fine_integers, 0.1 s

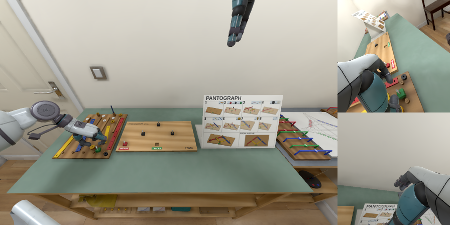R 689 -14 528, 0 0 -100, 99 -11 0, 119, tips 21 -14 152, 30 130 154, 6 130 155. L 407 521 57, 1 1 -100, -48 88 1, 19, tips 24 -31 133, 26 -86 135, 9 -55 92. Base. Camera 210 30 570, 72 27 -63, 35 -94 0
68900,-1412,52806,23401,20940,-46,11900,2132,-1361,15190,2994,12959,15360,576,13027,15451,40733,52120,5658,-7729,30364,162,1926,2415,-3053,13331,2553,-8570,13494,875,-5468,9250,0,0,0

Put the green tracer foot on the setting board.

68917,-1380,52790,23370,20964,-24,11900,2124,-1353,15192,2996,12954,15362,572,13022,15453,40585,51941,4558,-7993,30287,28,1888,2434,-3077,13294,2543,-8508,13485,876,-5476,9252,-11,3,-3
